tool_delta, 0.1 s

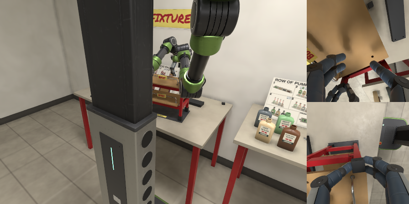R 213 426 1183, -2 100 -7, -46 -7 -88, 21, tips 0 -18 144, 12 20 146, -12 20 146. L 192 404 1320, 5 99 -14, 90 2 43, 51, tips 0 34 145, 12 -34 147, -12 -33 147. Base. Camera 1477, 1 44 90, 100 -1 0

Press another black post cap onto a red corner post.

R500500508500500500485t500524489i500478491m500479491 L500500500500500500501t500500500i500500500m500499500 B500500500
